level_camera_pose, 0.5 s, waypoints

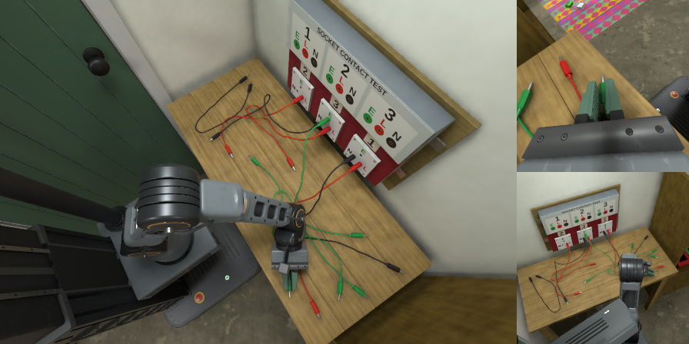R 33 758 -31, 0 50 -87, -100 -1 -1, 12. Base. Camera 1541, -7 93 36, 100 7 0
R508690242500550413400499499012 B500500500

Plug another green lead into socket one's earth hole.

R514671254535551421409499460000
